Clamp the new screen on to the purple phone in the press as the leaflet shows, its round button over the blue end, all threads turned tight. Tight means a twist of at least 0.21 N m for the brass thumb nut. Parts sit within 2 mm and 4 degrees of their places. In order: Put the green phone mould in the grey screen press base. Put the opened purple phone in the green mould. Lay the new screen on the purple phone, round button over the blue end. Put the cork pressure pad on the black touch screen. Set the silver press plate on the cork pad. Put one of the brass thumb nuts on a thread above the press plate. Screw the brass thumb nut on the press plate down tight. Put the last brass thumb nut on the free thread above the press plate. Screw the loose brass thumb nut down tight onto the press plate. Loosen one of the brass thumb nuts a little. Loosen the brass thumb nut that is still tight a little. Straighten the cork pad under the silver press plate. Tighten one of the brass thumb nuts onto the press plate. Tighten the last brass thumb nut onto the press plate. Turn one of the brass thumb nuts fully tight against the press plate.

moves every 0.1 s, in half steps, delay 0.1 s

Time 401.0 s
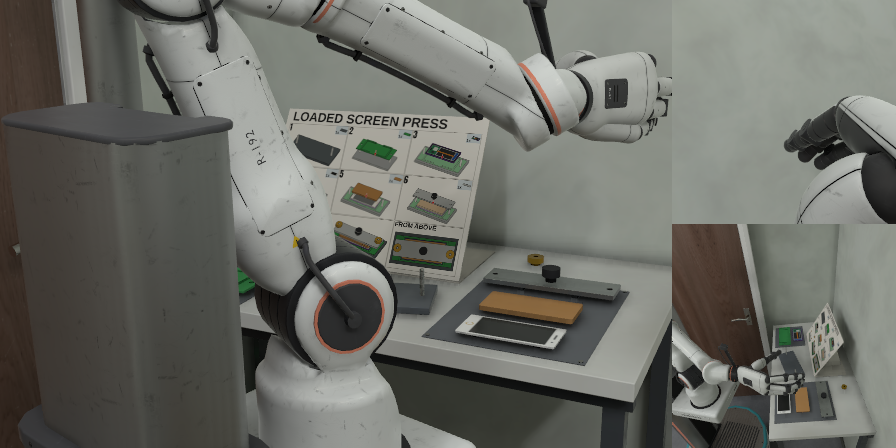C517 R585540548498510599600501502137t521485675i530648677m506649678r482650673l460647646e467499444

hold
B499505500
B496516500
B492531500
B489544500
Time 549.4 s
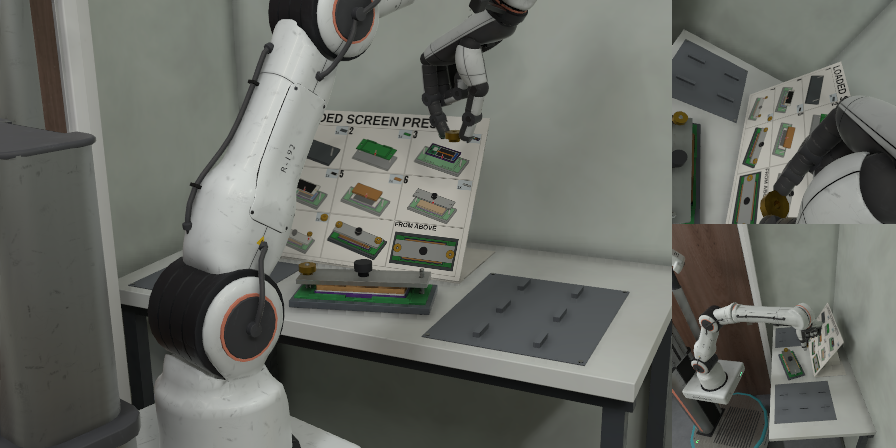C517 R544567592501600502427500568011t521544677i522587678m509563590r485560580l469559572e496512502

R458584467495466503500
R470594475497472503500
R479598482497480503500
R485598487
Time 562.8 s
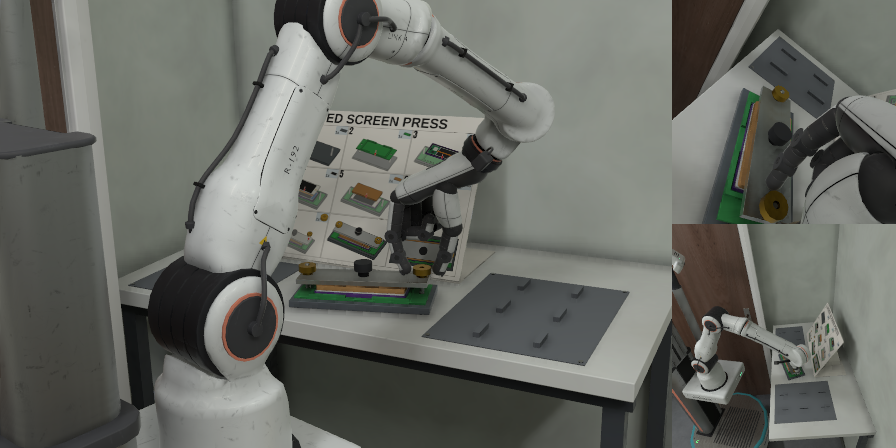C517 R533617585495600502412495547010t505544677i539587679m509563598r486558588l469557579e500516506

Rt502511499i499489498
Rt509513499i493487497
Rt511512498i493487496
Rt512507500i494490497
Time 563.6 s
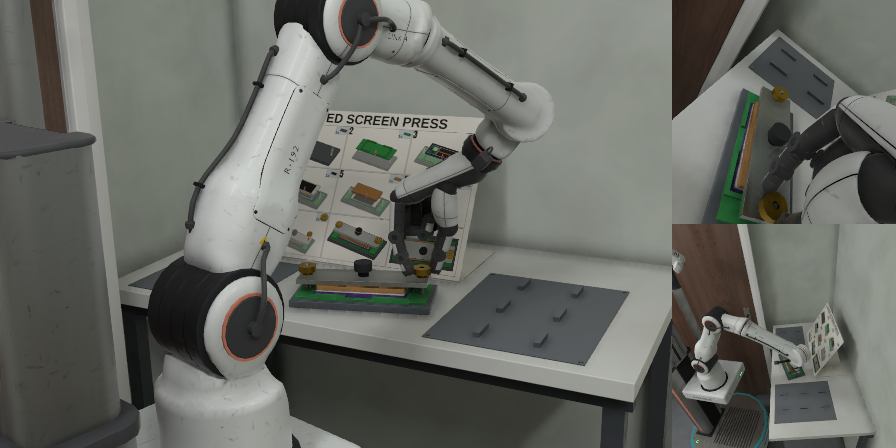C517 R533617585495600502412495547005t509548677i534585679m509563598r486558588l469557579e500516506

Rt514510496i493489495
Rt513512496i494488495
Rt511513496i496487496
Ri497487496
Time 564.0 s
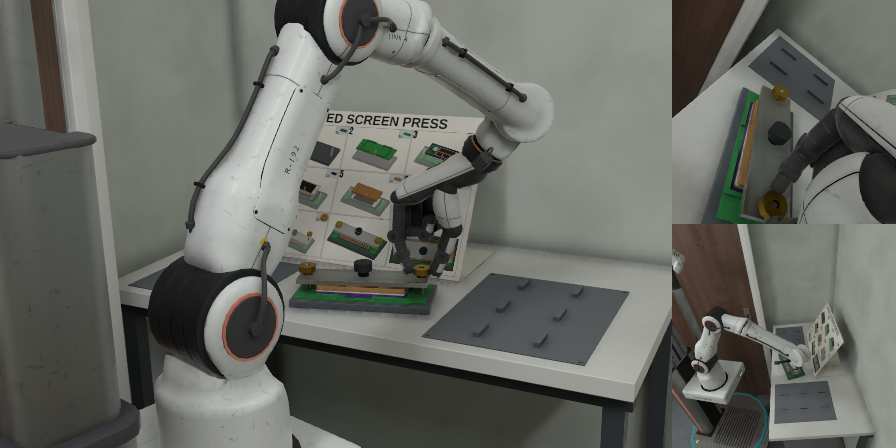C517 R533617585495600502412495547010t519544677i525587678m509563598r486558588l469557579e500516506

Rt503497500i498502500
Rt501495500i499505500
Rt499496500i502504500
Rt492499500i508501500
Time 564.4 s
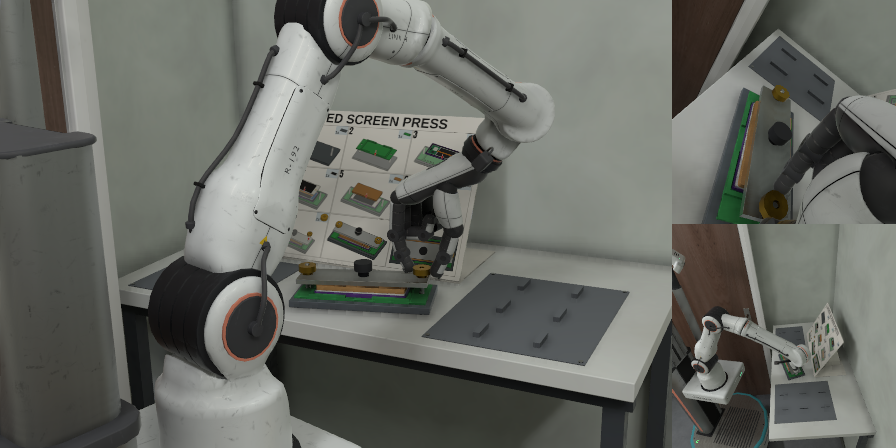C517 R533617585495600502412495547016t521540677i523591678m509563598r486558588l469557579e499516506

Rt485504500i514496500
Rt483508500i516492500
Rt489509500i511491500
Rt498510499i502491498
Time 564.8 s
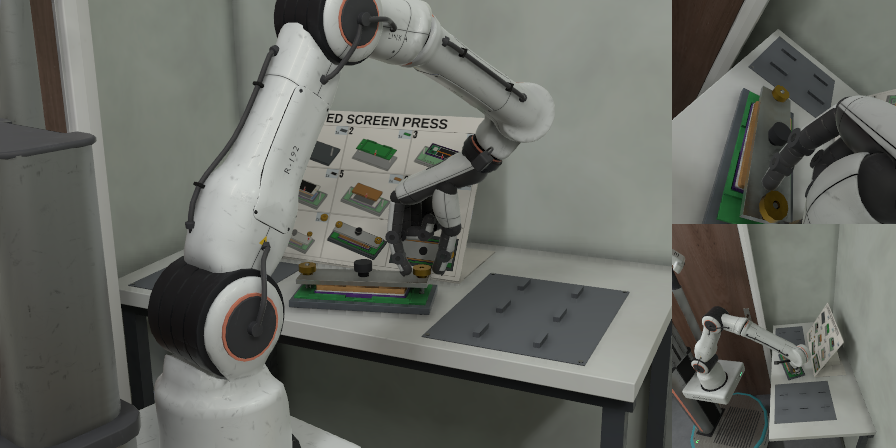C517 R533617585495600502412495547009t504545677i539586678m509563598r486558588l469557579e500516506

Rt507512499i495488497
Rt511513498i493487496
Rt511507500i494491498
Rt511507499
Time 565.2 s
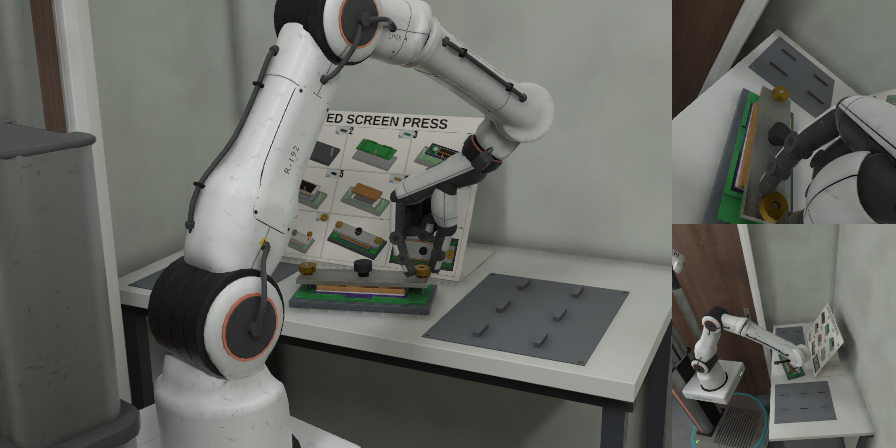C517 R533617585495600502412495547000t505552676i539579678m509563598r486558588l469557579e500516506

Rt512506499i493492496
Rt513507498i493491496
Rt513508497i492491495
Rt514510496i493490495
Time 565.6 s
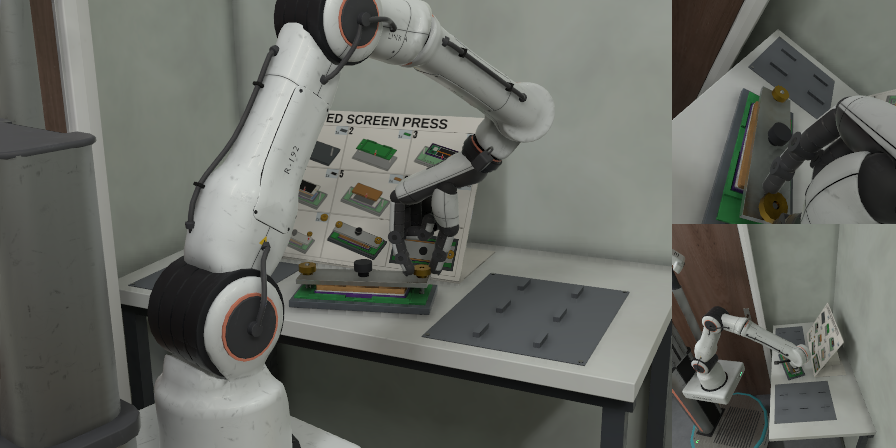C517 R533617585495600502412495547005t509547677i534583679m509563598r486558588l469557579e500516506

Rt514511496i493489495
Rt513513496i495488496
Rt511514496i496487496
Rt504500500i497501500
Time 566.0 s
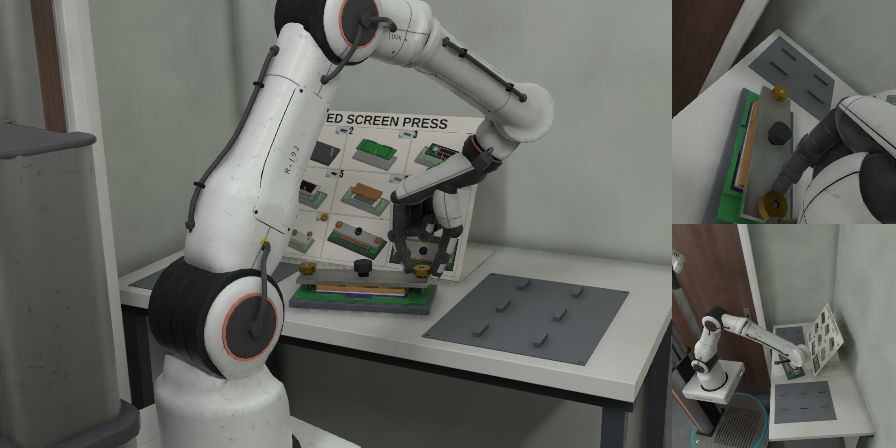C517 R533617585495600502412495547011t518543677i524587678m509563598r486558588l469557579e500516506

Rt502497500i499504500
Rt501496500i501504500
Rt496498500i506503500
Rt488502500i512499500
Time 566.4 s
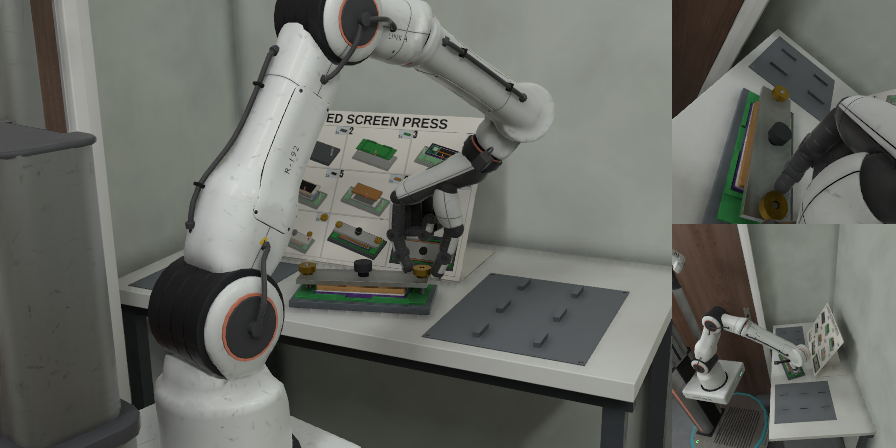C517 R533617585495600502412495547017t520539677i524591678m509563598r486558588l469557579e500516506

Rt483507500i516494500
Rt485510500i513491500
Rt494510499i505491499
Rt504511499i497489498
